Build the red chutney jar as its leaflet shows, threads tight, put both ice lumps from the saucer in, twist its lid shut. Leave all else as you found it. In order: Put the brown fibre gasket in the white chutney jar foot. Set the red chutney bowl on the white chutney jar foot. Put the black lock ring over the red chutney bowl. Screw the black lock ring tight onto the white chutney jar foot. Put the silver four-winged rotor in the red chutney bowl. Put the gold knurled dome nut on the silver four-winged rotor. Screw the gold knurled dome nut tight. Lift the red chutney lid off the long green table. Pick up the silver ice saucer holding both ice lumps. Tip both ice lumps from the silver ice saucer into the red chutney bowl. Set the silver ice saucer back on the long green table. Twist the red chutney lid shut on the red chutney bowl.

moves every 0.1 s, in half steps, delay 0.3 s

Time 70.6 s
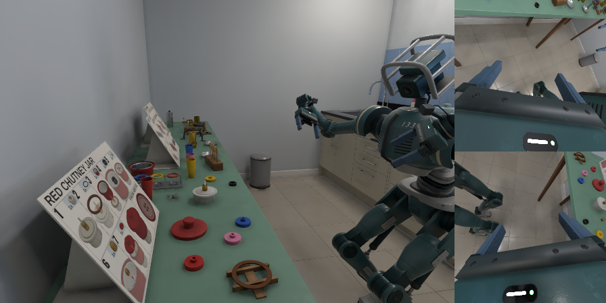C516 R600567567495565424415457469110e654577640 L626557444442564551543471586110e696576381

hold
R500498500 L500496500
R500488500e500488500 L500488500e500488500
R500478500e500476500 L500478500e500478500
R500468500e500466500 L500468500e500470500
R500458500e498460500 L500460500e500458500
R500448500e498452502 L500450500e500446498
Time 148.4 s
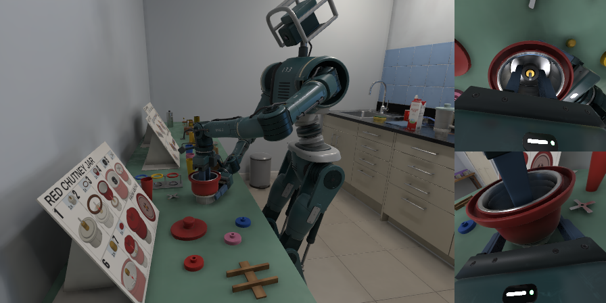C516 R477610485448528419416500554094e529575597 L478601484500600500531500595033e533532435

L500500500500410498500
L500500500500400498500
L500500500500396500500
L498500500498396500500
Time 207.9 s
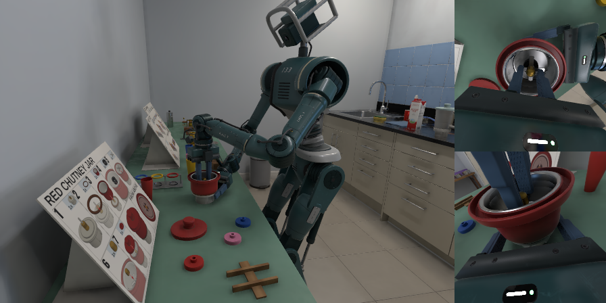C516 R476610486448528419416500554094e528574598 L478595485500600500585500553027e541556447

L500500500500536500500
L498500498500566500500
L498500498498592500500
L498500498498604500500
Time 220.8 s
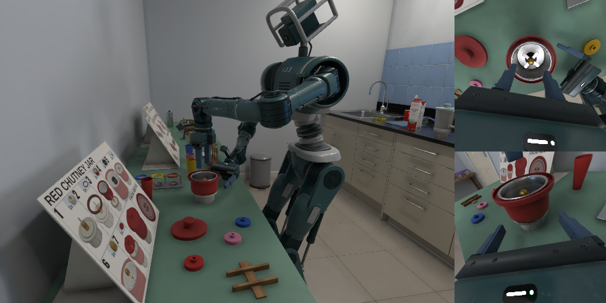C516 R485604501447529420416500555110e529573614 L477578484499600500536501593056e532523433

R466416555505518493500 L483486402500466498500
R464416555505518493500 L485498402500464500500e528488477
R464416557505518493500 L487518409500464500500e526492480
R461418562505518493500 L487536412498464500500e520506487
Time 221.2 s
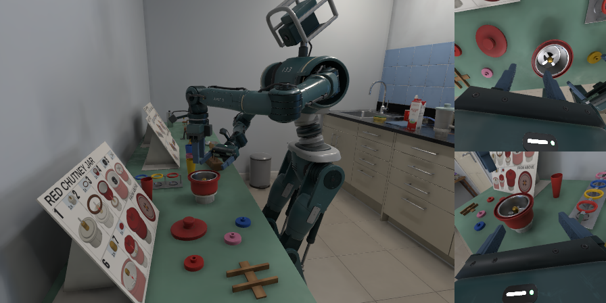C516 R482587514441534427423502563110e522564627 L475569466500600500515500599056e537518427

R457432570505520493500 L489558423498468500500e513518494
R452446577505522493500 L489572435500470502500
R449464584507522493500 L493576448500474500500
R446482590507522493500 L493568458498478500500
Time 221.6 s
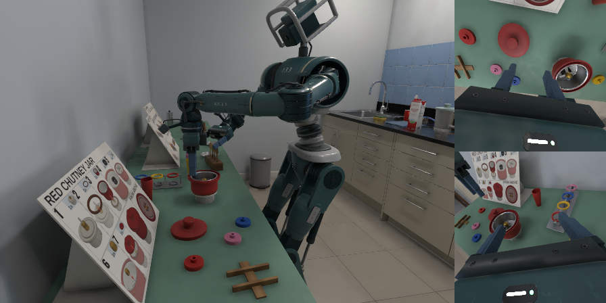C516 R474570527433540437432503573110e515554635 L472574447500600500489500599056e543517423

R443496594506520491500 L493554468498482502500
R443504596506520491500 L496542475500486502500
R445510596507520493500 L497532481500490500500
R447510592507520493500 L498524486500494500500
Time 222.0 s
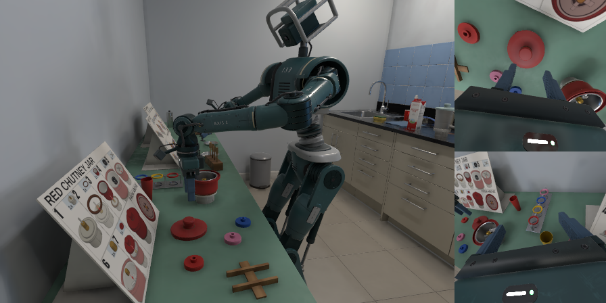C516 R463563546427546451445503584110e515543645 L470589436501600500470500596056e543522423

R450508587505520493500 L497514491500496500500
R456508576505518493500 L499506496
R465508563505514495500
R473504548503510496500
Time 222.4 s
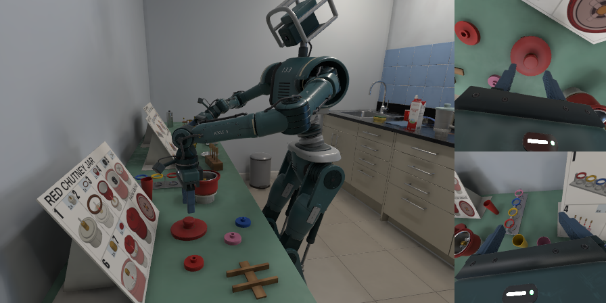C516 R451565567423553464459502591110e519535655 L470596432500600500464500593056e543525425

R479504537502508498500
R483504529502506498500
R489502516
R497500506 L500500500
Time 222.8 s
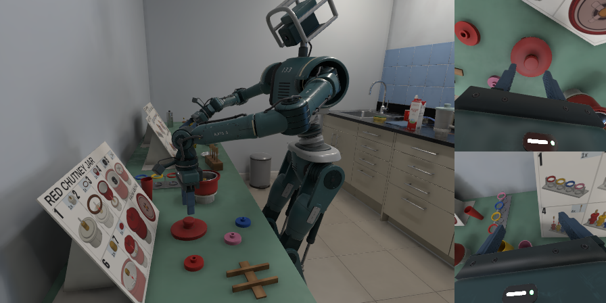C516 R444566580422557473468500595110e522530660 L470596432500600500463500593056e543526425

hold
hold
L500526502
L499550506500500502500
L501554506
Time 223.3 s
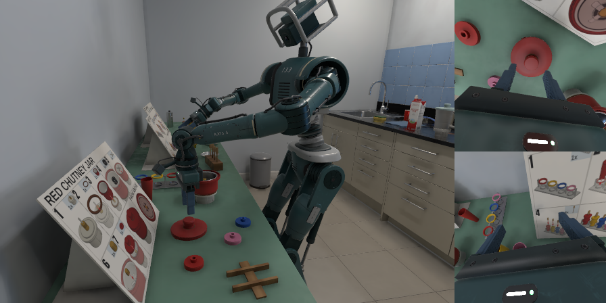C516 R442566582422557475469500595110e523529661 L470596432500600500463500593056e543526425

L500544502
L500532500
L500522500
L500512500
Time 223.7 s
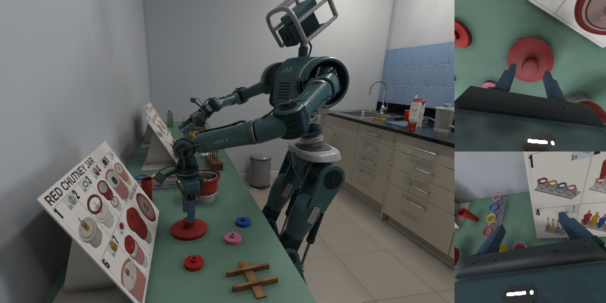C516 R442566582422557475469500595110e523529661 L470604432500600500463500593056e542529426

L500506500
hold
hold
hold
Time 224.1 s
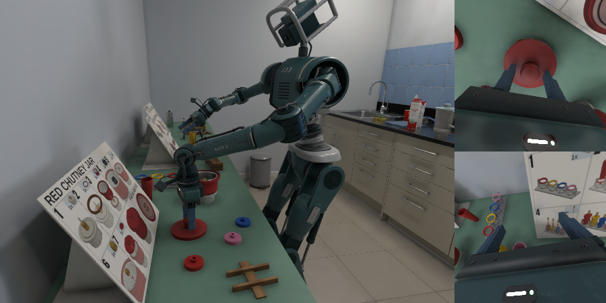C516 R442566582422557475469500595110e523529660 L470609432499600500463500593056e541532428

L500504500500500498466
L500506498
L502506500
hold
hold
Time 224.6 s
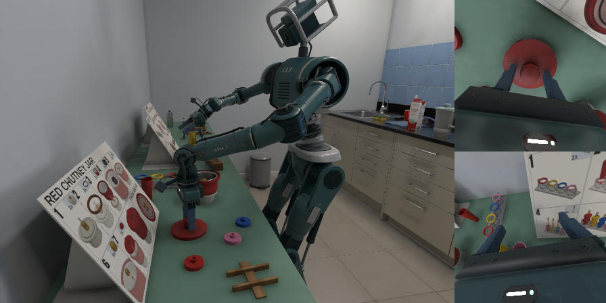C516 R442566582422557475469500595110e523529660 L470610432500600500463500593047e541532429

hold
R519498518502496500460 L500474500
R543494536504492501460 L498448500
R560492551506490503460 L497426506499502508500e517464474
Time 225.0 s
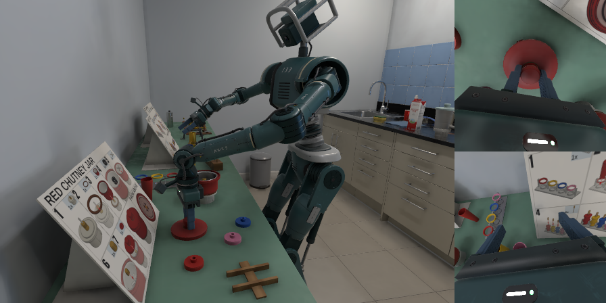C516 R442566582422557475469500595110e523529660 L470611432500600500463500593036e541532429

R569492559508488503460 L495422515497504516500e528462468
R574492564508486503460 L492434521496508522500e534470469
R578494566508484503460 L491450527495510528500
R576506566507484505460 L491460531495510532500
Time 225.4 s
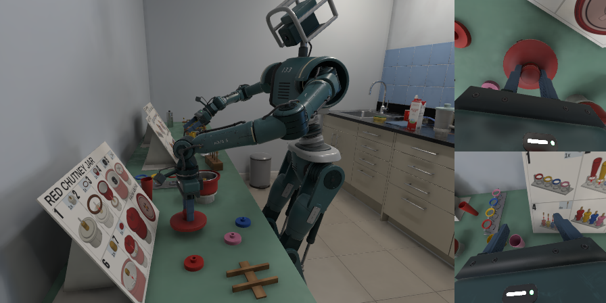C516 R452565590423557472464497593082e535520670 L469599433496600499464500593036e545526423

R572522563507484505460 L490466533496510532500
R567542556508484503500 L490468533496512532500
R562560551508484503500 L491468531495512532500
R553572544508486503500 L491466531495510532500
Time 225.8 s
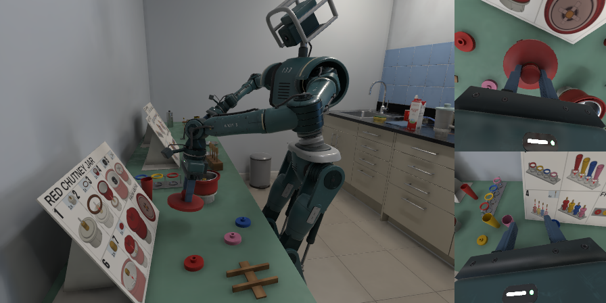C516 R466565603424556467455490589050e550506676 L468589438478598496470498595036e550523419

R544578538506488503500 L491466531495510530500
R537576533506488503500 L491466531495510530500
R534570528506490501500 L490466533495510532500
R529558521504492501500 L492464533495510532500
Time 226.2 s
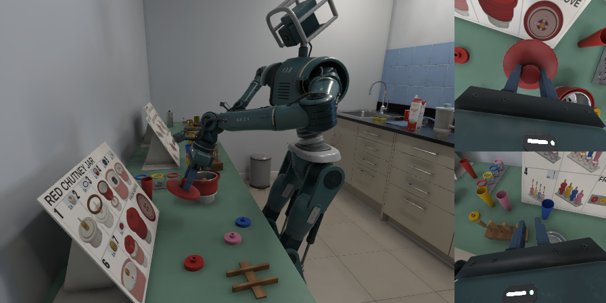C516 R480576614426556462446484583019e560498677 L466582445456589494479496598036e557522416

R522544516504494501500 L493466531495510532500
R516532513504494501500 L493468529495510528500
R512526510 L496472526496510524500
R509516508500498500500 L497476520497508520500
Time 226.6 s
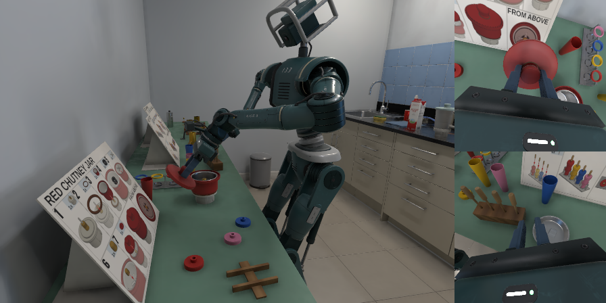C516 R487591620428556459440481578019e559503677 L464575452436577494487497599036e561522415

L495482515497504516500
R502502500 L496486513498504514500
R500502500 L498488512498504510500
L501494506499502506500
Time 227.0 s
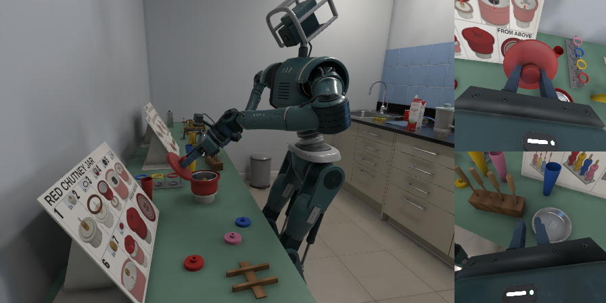C516 R490597623429557457438480576019e558504677 L462568457423564497494499600036e564523414

L500498502
hold
hold
R487518494500500502500
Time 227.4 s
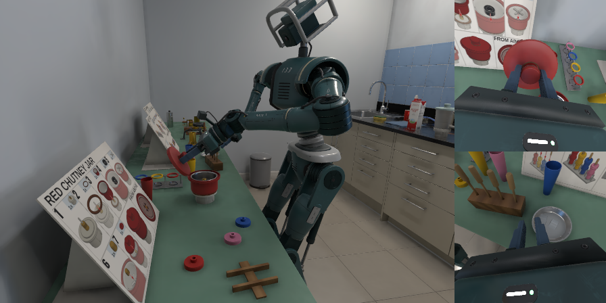C516 R490597623429557457438480576019e557504677 L462566459418557497497500600036e565524414

R476534486
R478538486
R486530489
R491522492
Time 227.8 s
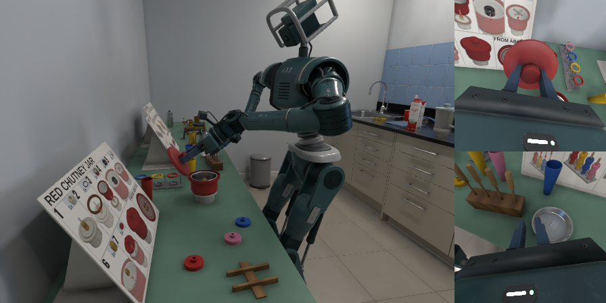C516 R489600622429556457438479576019e556506677 L462566459418557497497500600036e565524414

R493518495
R494510497
R496504497
hold
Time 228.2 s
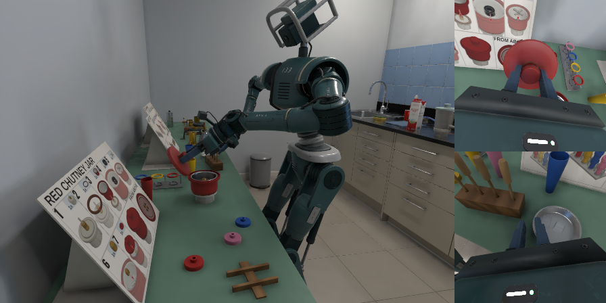C516 R485606620429556457438479576019e548512676 L462566459418557497497500600036e565524414

R500500500
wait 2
R500502502
R498506502
R497510504
R497512504
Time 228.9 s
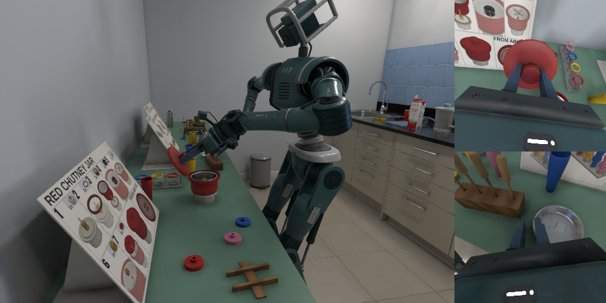C516 R485607619429556457438479576019e547513675 L462566459418557497497500600036e565524414

R497512504
R497510504
R497510506e486500498
R497510506e487502496
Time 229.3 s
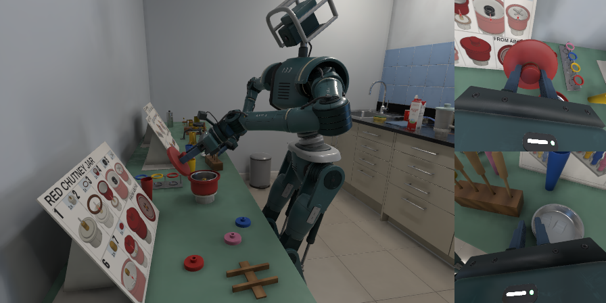C516 R484608620429556457438479576019e546514675 L462566459418557497497500600036e565524414

R493506503
hold
hold
hold
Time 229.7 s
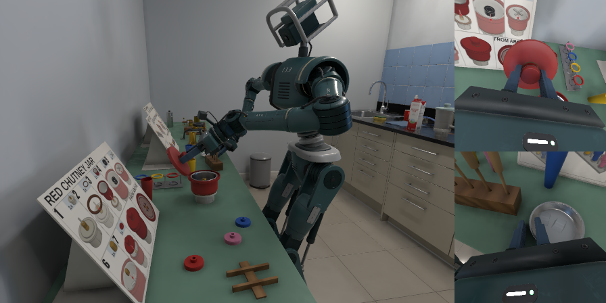C516 R483610621429556457438479576019e544515674 L462566459418557497497500600036e565524414

R500500500500500500480
hold
hold
hold
hold
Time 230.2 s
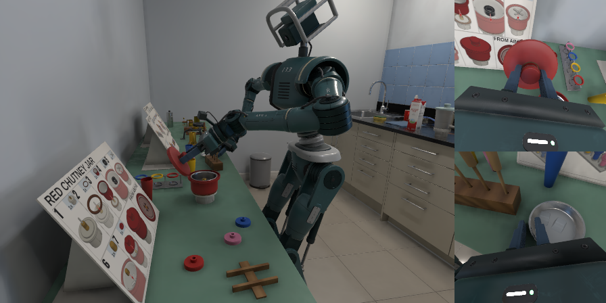C516 R483611621429556457438479576015e543515674 L462566459418557497497500600036e565524414

R502502500
hold
hold
hold
R500490502507500505500 L508500475
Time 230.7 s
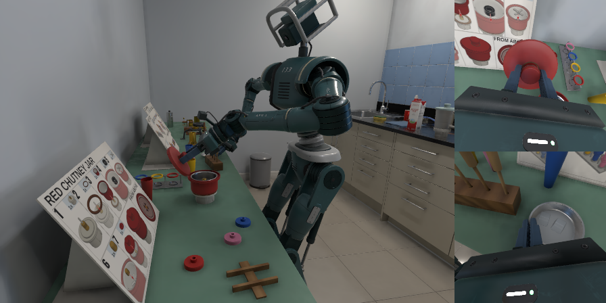C516 R483611621429556457438478575003e543515674 L462566459418557497497500600036e565524414

R498476502516500511500 L515500448
R498456502522500516500 L520500432
R496442501523500518500 L520500432
R492418501517498517500 L518500442
R488400498512496512500 L516500454
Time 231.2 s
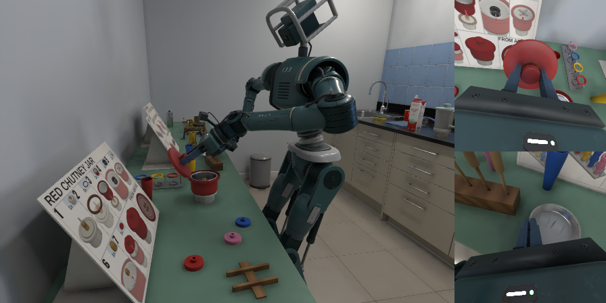C516 R483608621426555462439469573001e546513675 L464566452418557497497500600036e572520412

R479394494507494507500 L512502464
R468398486502490502500 L509502469
R463406469500486500500 L505500483
R466416449500482502500
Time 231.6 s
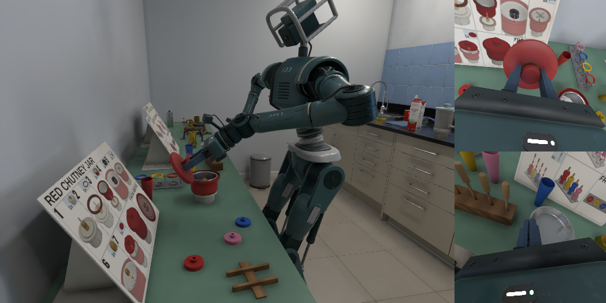C516 R482592621421551467442455568001e555506677 L467566442418557498497500600036e578517410

R475444425500480502500
R480472403500480502500
R486496392500480500500
R493510391500482500500
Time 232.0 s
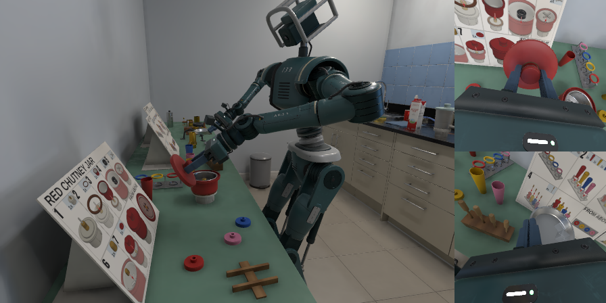C516 R475572615424551460436454562001e561500677 L469566437418557497497500600036e580515410

R495516389500482502500 L500500500
R496518392500482502500
R496518392500482500500
R496518392500482500500
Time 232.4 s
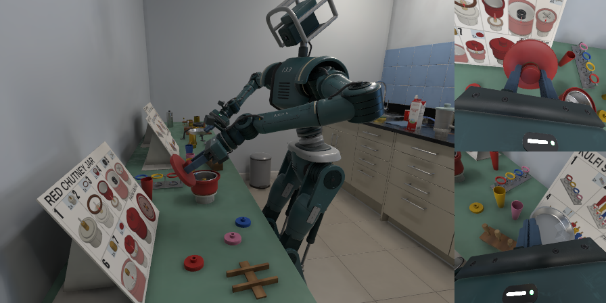C516 R472570593431551449428454552001e548509676 L469566437418557497497500600036e580515410

R496518392500482502500
R500516392500482502500
R513514393500482500500
R526510395500482500500
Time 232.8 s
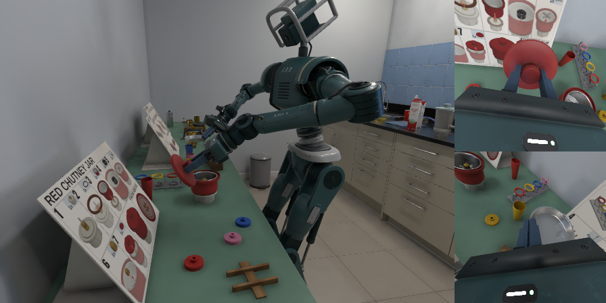C516 R471575566439551439421454540001e529528665 L469566437418557497497500600036e580515410

R543502402500482500500
R560496411500482500500
R576490422500484500500
R585486430500486502500e470522448
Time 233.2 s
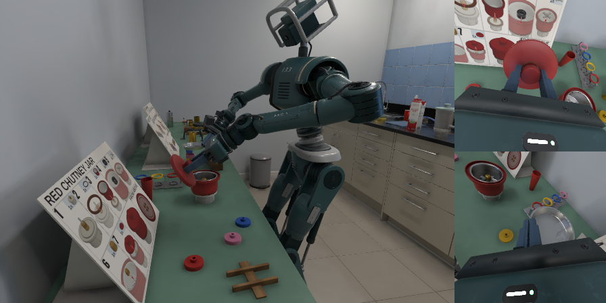C516 R474578543448551431416454529001e516538651 L469566437418557497497500600036e580515410

R589486434500486500500e467516444
R588486436500486500500e472522438
R591486435500486500500
R588486436498486500500
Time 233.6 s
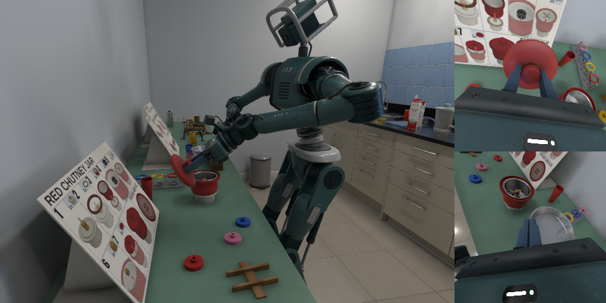C516 R491576526456551426414453519001e510543639 L469566437418557497497500600036e580515410

R581486441498488500500
R574488446500488500500e477512423
R560490456500490500500e477502431
R544492467500492500500
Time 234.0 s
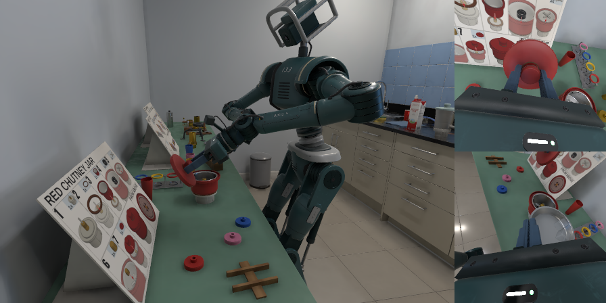C516 R507573514463551422412454512001e507549628 L469566437418557497497500600036e580515410

R534494478500494500500
R525496484
R514498488500498500500
R507498495
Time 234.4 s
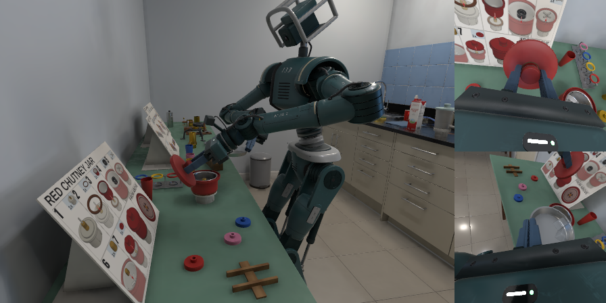C516 R521571504469551420412454505001e504551614 L469566437418557497497500600036e580516410

R502500498
hold
hold
R500498500
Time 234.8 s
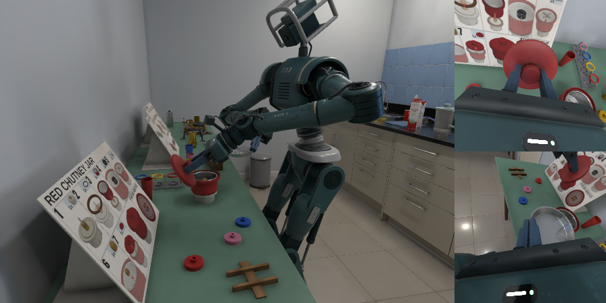C516 R524571501470551419411454504001e504553610 L469566437418557497497500600036e580515410

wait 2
R488506476500500502500
R476514449
R469518436
R465518431500498502500e487484447
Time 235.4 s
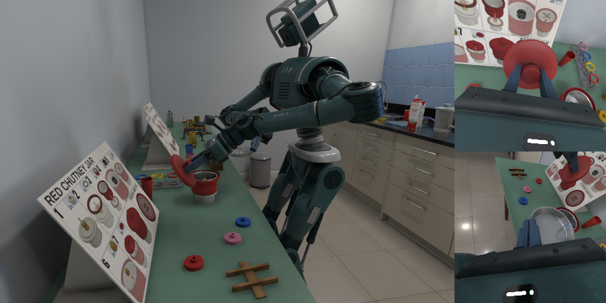C516 R524571501470551419411454504001e504553609 L469566437418557497497500600036e580515410

R464520429e482472442
R465518431
R467512444497504493500
R467504458494510487500
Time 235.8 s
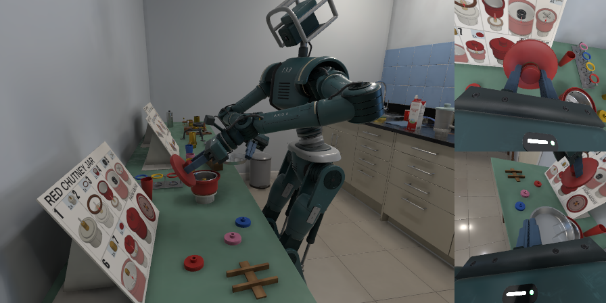C516 R516575485470550419412452503001e501549596 L469566437418557497497500600036e580515410

R470500474493514481500
R476492488492514478500
R479492494490514476500
R478490496490516476500
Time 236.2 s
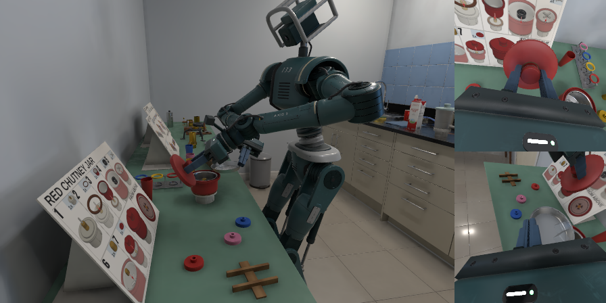C516 R510577475470550419409459508001e501549590 L469566437418557497497500600036e580515410

R480490499490516476500
R480490499490514476500
R480492499490514476500
R478490498492516476500
